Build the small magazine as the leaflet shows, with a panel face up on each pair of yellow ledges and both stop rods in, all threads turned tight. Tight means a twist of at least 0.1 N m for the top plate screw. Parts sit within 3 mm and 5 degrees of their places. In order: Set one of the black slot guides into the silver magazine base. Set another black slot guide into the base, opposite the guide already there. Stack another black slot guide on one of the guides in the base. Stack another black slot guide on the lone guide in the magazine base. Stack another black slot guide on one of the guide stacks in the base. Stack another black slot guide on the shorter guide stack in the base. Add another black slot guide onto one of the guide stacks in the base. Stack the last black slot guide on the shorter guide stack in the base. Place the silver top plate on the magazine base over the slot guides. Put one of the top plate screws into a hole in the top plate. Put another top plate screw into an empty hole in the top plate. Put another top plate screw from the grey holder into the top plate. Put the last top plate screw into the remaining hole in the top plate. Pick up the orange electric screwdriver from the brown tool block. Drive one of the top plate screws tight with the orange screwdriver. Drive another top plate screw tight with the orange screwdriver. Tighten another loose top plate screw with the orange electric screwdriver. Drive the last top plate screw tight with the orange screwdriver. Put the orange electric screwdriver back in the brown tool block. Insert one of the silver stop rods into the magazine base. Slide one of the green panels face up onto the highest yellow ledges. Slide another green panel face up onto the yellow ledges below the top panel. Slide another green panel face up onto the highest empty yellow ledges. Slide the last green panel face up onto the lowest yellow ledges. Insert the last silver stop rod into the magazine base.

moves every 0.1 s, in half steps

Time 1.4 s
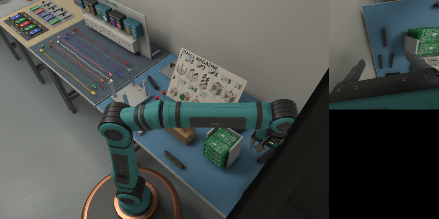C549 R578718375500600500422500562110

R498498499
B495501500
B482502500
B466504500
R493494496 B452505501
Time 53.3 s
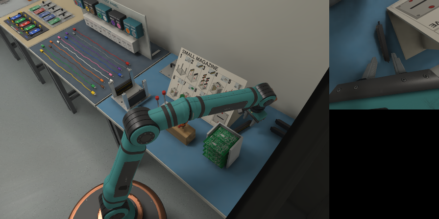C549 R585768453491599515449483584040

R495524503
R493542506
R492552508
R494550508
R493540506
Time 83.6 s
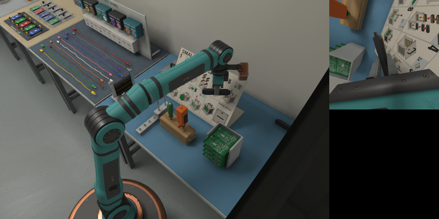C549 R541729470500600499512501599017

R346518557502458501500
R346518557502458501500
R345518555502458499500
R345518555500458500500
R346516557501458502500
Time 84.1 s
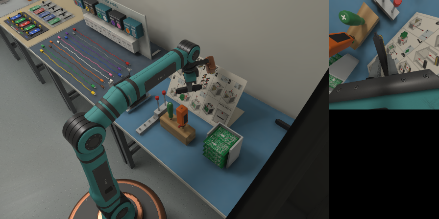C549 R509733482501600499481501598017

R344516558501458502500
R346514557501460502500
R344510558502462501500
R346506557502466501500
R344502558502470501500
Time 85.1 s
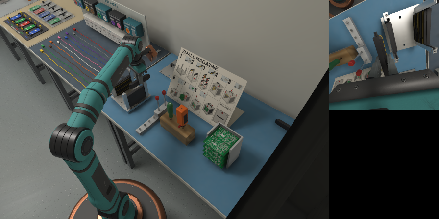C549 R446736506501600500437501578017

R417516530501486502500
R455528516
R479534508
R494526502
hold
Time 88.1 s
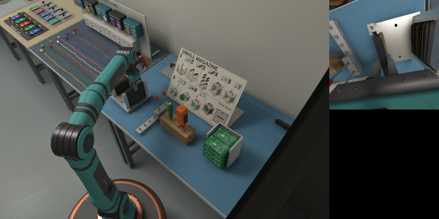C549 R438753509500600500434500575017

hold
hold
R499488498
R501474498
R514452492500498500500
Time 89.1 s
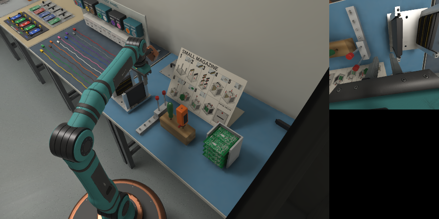C549 R456736503500600501425499566030

R635422454499476498500
R637424454499476498500
R641428453499474498500
R642436452499472498500
R646444451498468499500
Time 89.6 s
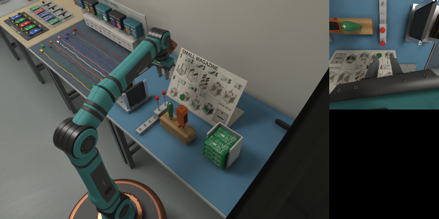C549 R485721494500600501414500551030

R648452449498462499500
R650462448498458501503
R652468448500458500500
R652474449499458498500
R652476449499458498500
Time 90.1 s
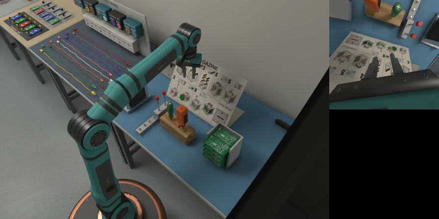C549 R516714484500600501403500524033

R652476449499458498503
R652476448499458498500
R652476448498458499500
R652476448498456499500
R652476449498456499500
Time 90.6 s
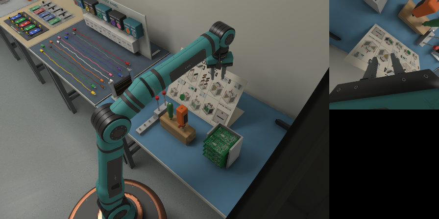C549 R548709473500600500400500493036

R650476450500458500500
R650482450499458498504
R650494450499456498500
R646516451498458499500
R641542453498464499500
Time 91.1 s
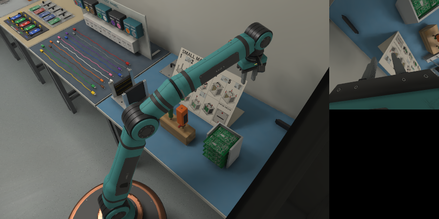C549 R580708462500600501407500462040

R631568457498472501500
R620590460500478500500
R610604463500480500500
R602612465499480498500
R599614466499480498500
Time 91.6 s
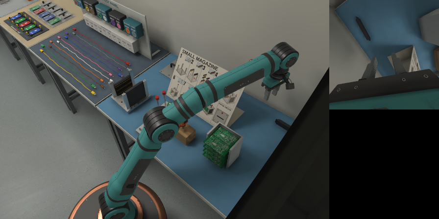C549 R605728454499600500415500447040

R599616468499480498500
R601616467499482498500
R601616467499482498500
R593610467500482500500
R578598473500484500500
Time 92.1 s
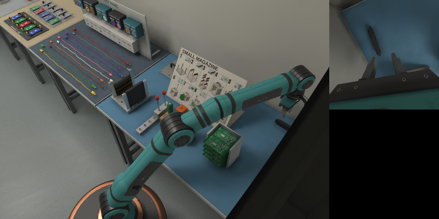C549 R626753447499600500423500436040

R558584483
R538576494499494498500
R527564507
R525550516
R521530517
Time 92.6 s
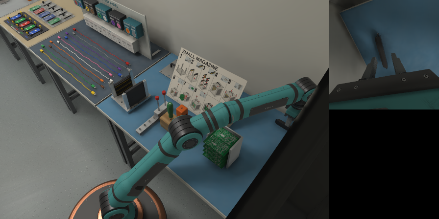C549 R634767447500600500426500433040

R513514511
hold
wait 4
R496496501
R494494502
hold
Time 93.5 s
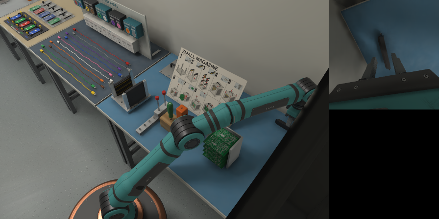C549 R636769449500600500426500433040

hold
hold
hold
R496510499
R496526499
R496544499
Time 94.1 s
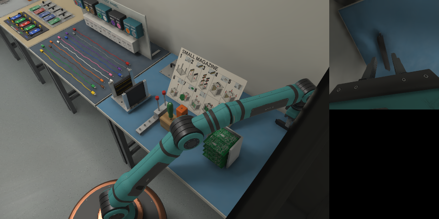C549 R636772449500600500426500433040

R498552501
R498550499
R498540501
R498522499
R498508501500500500460
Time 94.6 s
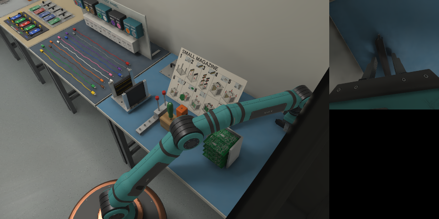C549 R636781449500600500426500433040

hold
hold
hold
R496494499
R496480499
R494458500
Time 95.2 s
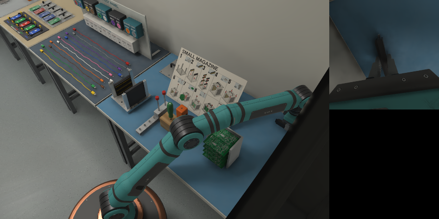C549 R636781449500600500426500433017

R479424506
R458394515
R434372524
R417362530
R409364532
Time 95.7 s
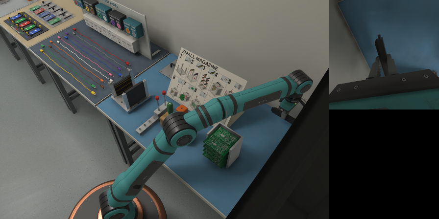C549 R625758453500600500426500433017

R405364533
R405366533
R407366533
R406364535
R407364533
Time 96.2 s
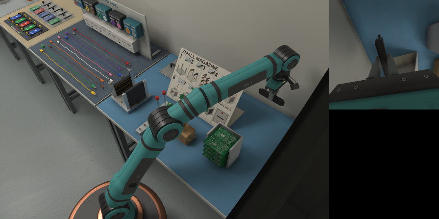C549 R606730460500600500426500433017

R405366533
R405366533
R401370532
R393376532
R379390528500508500500
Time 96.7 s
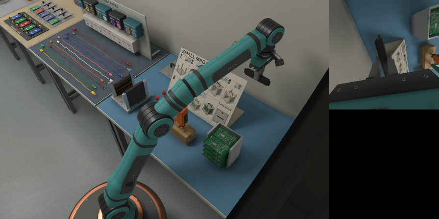C549 R586703467500600500426500433017

R366408525500518500500
R352430518500530500500
R343448517500536500500
R338466512500540500500
R338474512502542499500
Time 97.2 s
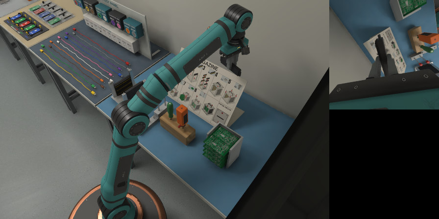C549 R555691471500600499412500452017

R336480512502542501500
R336478514502542501500
R336478521501542502500
R338478530500544500500
R342478544500546500500
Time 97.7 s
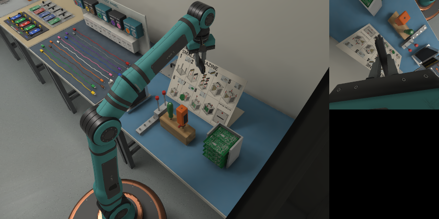C549 R521687475500600499402500481017

R347478555502548499500
R353476570502552501500
R358474581502554501500
R368474595501556502500
R372476602501556502500
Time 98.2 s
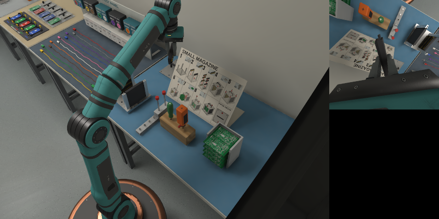C549 R492682491500600500402500520017

R375486605501556502500
R372498602502556499500
R370518594502548499500
R367536583502540499500
R369558570501530502500
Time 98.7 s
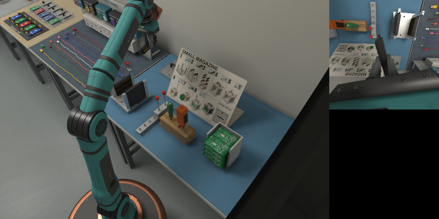C549 R465685511501600500415501553017

R371576559501524502500
R373588552501522502500
R374592548502520501500
R375594545502520501500
R377596545502520501500
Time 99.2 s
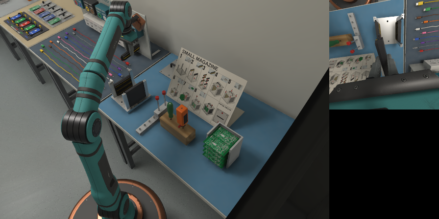C549 R438704522500600500425500566017

R379598544501520502500
R387602542500520500500
R407604533500516500500
R432604524
R460606513502506501500
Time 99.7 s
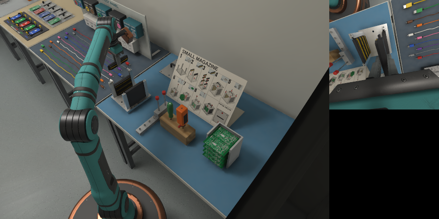C549 R418726530501600499433501574017

R481606505
R494592500
R499568498
R499538498
hold
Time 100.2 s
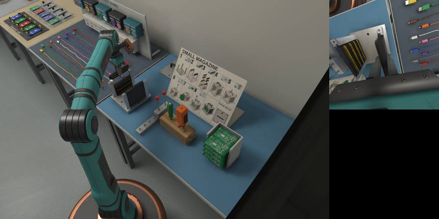C549 R416742531500600500434500575017

hold
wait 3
R503496497
hold
R503498495
hold
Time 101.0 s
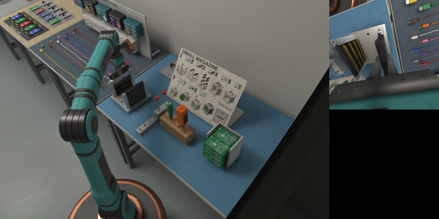C549 R417742531500600500434500575017

R501498496
hold
R501496498
R501498498
R501506498
R501516498
R501524498
R499526498
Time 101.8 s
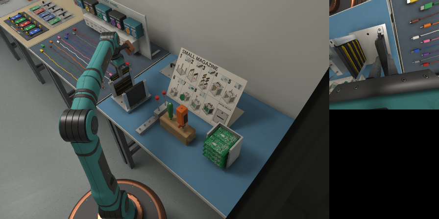C549 R417745531500600500434500575017

R499530498
R499532498
R500536500
R499530498
R499520498
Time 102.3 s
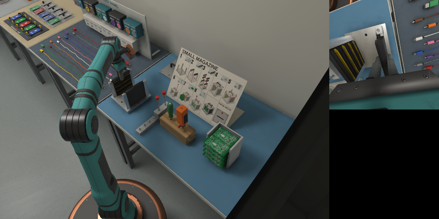C549 R417752531500600500434500575017

hold
hold
R499500498502500499513
hold
R499500498
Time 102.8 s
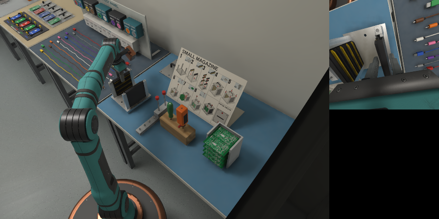C549 R417754531500600500434500575030

hold
R501494498
R501480498
R504464499
R523446510
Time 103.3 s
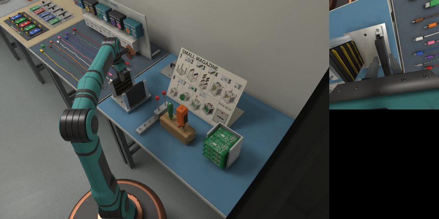C549 R417752531500600500434500575030

R548440525
R585442548
R612454564500504500500
R633472572500520500500
R640490575500540500503
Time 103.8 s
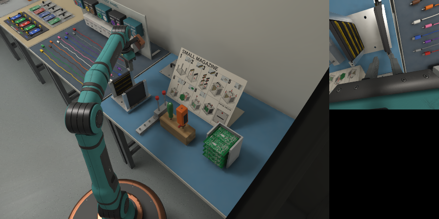C549 R434741541500600500436499577030

R640506575500560500500
R640518577499572498500
R640528577499580498500
R640532577499582498504
R638532575500582500500
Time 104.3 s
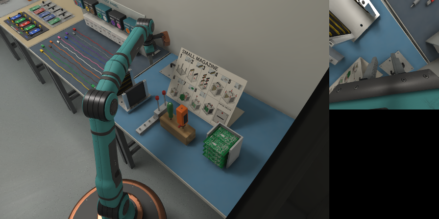C549 R463745557500600500480500598037

R638532575500580500500
R633532572500580500500
R624534569499580498503
R599530554499570498500
R572526539499558498500
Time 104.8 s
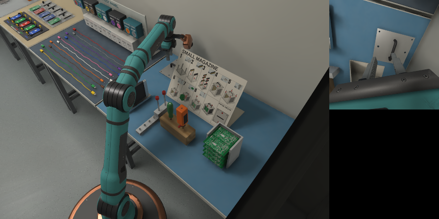C549 R488752571499600500533500594040

R548526525501552498500
R533532514502554499500
R519540508502548499500
R509544502500538500500
R502544499500522500500
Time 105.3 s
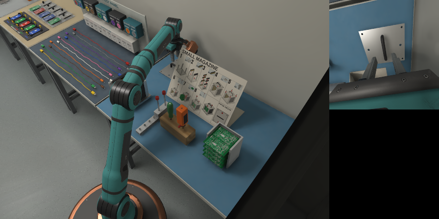C549 R497760576500600500568500573040

R499542498
R499530498
hold
hold
hold
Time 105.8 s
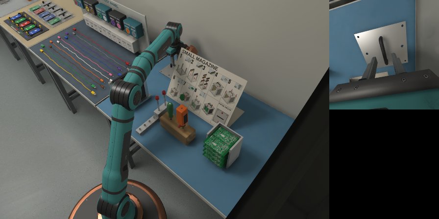C549 R497766577500600500571500570040

R501510498
R501524498
R501542498
R499550498
R499546496
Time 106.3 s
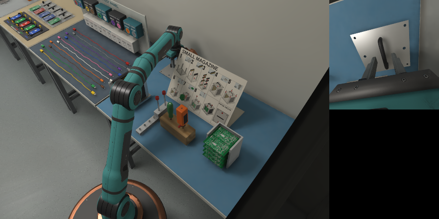C549 R497773577500600500571500570040

R499538496
R501520496
R501508498500500500460
hold
hold
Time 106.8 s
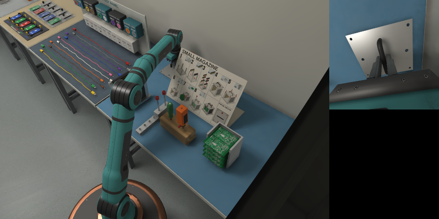C549 R497777577500600500571500570012

hold
R499494498
R499480498
R499462498
R499436498
R501414496
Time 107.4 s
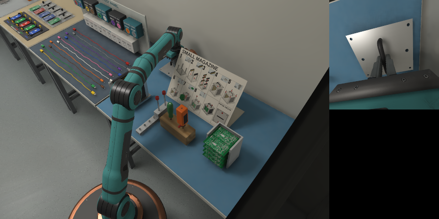C549 R497772577500600500571500570011

R501384496
R501360496
R497342497
R494340493500502500500
R478350481
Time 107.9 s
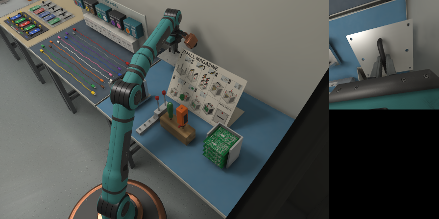C549 R497743576500600500572500570011

R459368463
R430402440502502499500
R407436421
R391472407
R381490401500502500500
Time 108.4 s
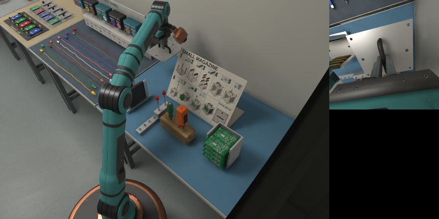C549 R480728563500600500573499569011

R378500398
R378502398
R380504397500502500500
R380502397
R379502395
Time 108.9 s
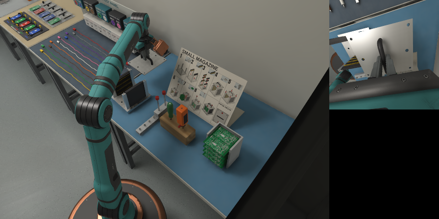C549 R454729542501600500574499568011

R378500398499502502500
R380498399
R388498405
R407504421500502500500
R431514442
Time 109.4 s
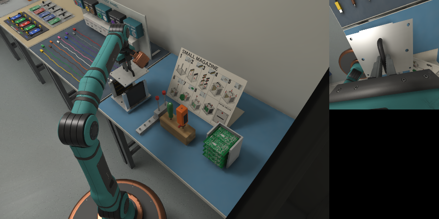C549 R432730524500600500575500567011

R460526467
R483530484
R496522493
hold
hold
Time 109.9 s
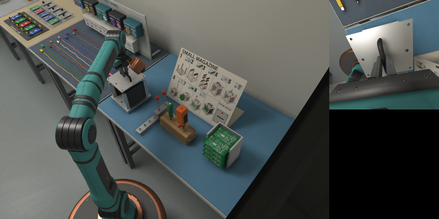C549 R427736520500600500575500566011

hold
hold
R501506498
R501514498
R501522496
R501520496499500502500
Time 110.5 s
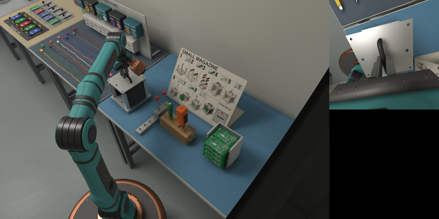C549 R428739520500600500575500566011

R501516496
R501510498
hold
hold
hold
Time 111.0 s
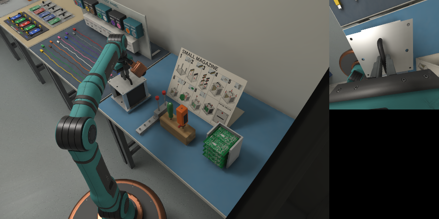C549 R428742520499600499575501566011

R499498498500500500523
hold
hold
hold
R501496496
R501482496
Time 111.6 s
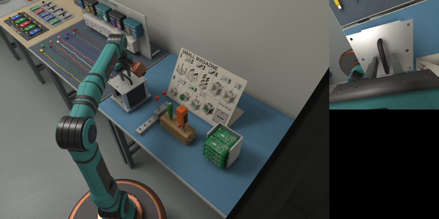C549 R428742520499600499575501566034

R500466494
R505448480502494499500
R512440460502488499500
R522448420502476499500
R531468384500464500494
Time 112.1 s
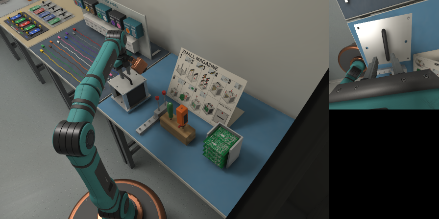C549 R430732512499600500569500572031

R538500362500452500500
R538526355500442500496
R539548357499438498500
R537560360499438498497
R535572367499442498500
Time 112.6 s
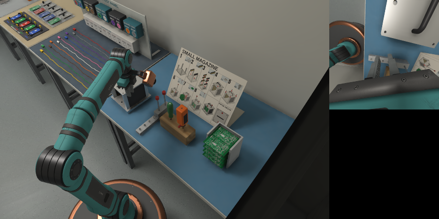C549 R438740483500600500534500594021

R533584373500448500500
R530600387500456500500
R527610398499464498500
R523610413499472498500
R518602429501478498500
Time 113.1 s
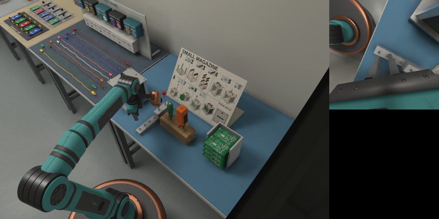C549 R444761461499600500505500600021

R511582454
R504562476
R500534492
R499516498
hold
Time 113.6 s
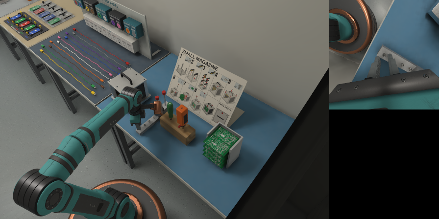C549 R445772456500600500501500600021

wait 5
R498498501
hold
hold
hold
R499510498
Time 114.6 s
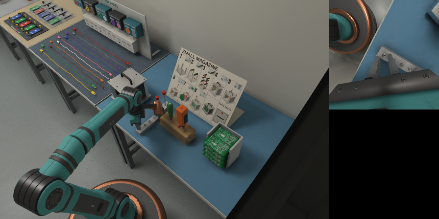C549 R445772457500600500501500600021

R499522498
R499530498
R499528498
R499518498
R499508498500500500479
